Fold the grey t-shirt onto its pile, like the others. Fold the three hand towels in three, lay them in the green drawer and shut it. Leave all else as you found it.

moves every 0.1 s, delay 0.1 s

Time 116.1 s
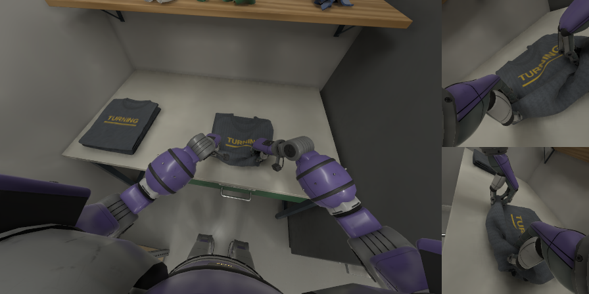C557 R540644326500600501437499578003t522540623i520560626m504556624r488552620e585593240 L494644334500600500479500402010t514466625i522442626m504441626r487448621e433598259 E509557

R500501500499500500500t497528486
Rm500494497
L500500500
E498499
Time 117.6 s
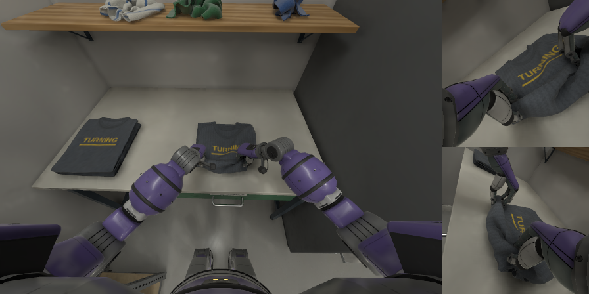C554 R526646330500600500426500568003t522540624i521560626m504556624r488552620e582594251 L479646331500600500493500400010t514466625i522442626m504441626r487448621e429600248 E500554

R500509500 L500509500
R500510500 L500510499
R500507500t497528487 L500507500i499510497
R500505500t496521491i499483494m500496498r500501501 L500506499t502485496i499508498m500504499r500499500
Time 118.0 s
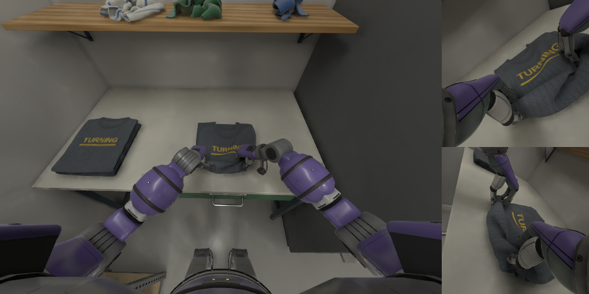C554 R526648330500600500426500568003t522540624i521559626m504556624r488552620e581594252 L479648331500600501493501400010t514467625i522442626m504441625r488448621e430600247 E500554

R501504499t494506497i500493497m500501500r500505501 Lt501494498i499502499m500501499r500495500
Rt493494500i501500499m500504501r500509502 L499505498t501500499i499498499m500498500r500491500
R502504498m500503501r500507501 L499505497t501498499m500499500r500493500
R503503498t493490500i501504499m500507501r500511501 L499504497t501502499i500494500m501495500r500492501
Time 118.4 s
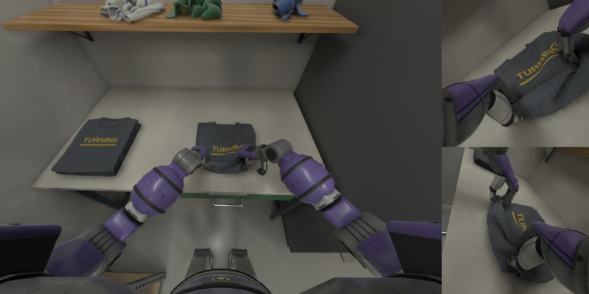C554 R526649330499600500426499568008t519536624i521560625m504558624r488558621e581594251 L479649331500600501493501400014t515469625i521440625m504440625r488442621e430600247 E500554

R504502498t494493500i500503500r499507500 L499503496t500500499i500496500r500496501
R504503497t494489500i500508500m499511501r499512500 L499503495t500504499i500492500m501492500r500493500
R504503497i500505500r499508500 L499502495t500502499i500495500m500495500r500497500
R504502497t498488500i500509500m499513501r500511500 L499502495t500507499i500491500m500491500r500493500
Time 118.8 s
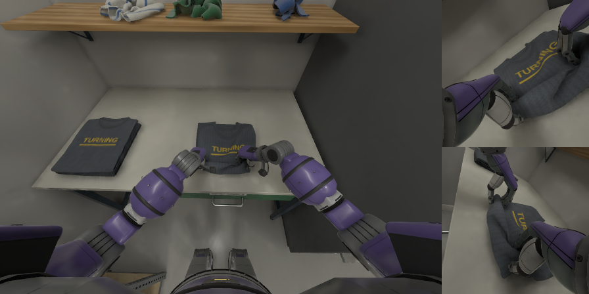C554 R527649329499600500426500568023t513528624i521566625m504565624r487568621e582594250 L479649329500600501493501400023t515472624i521434625m505434625r488435622e429600246 E500554

R504502497r500507500 L499502496r500496500
R504502497t501491500i500509500m500513501r501509500 L499502495t500509500i500490500m500491500r500493500
R504502497t503498501i500508500m500512501r501507500 L499502495t500505501i500492500m500492501r500495500
R504502497t503499501i500509500m500513501r501508500 L499502495t500505501i500490500m500491500r500494500
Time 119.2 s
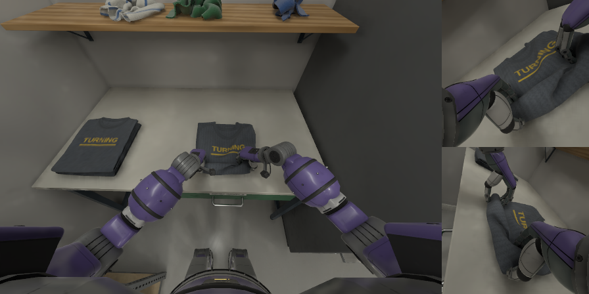C554 R528649328499600500426500568043t512517624i521575625m504575625r487578621e584594249 L479649327500600501493501400039t515480623i521425625m504425625r487428622e429600244 E500554

R504502497t502499500i500508499m500512500r500507500 L499502495t500504501i500491500m500492500r500494500
R504502497t501497500i500507500m501511500r500506500 L499502495t500504500i500491500m500492500r500494500
R504502497t500496500i500506500m501510500r500502500 L499501495t500504500m500493500r500495500e495499499
R504502497t500495500i500505500m501509500 L499501495t500505500i500493499m500493500r500495500e496498499
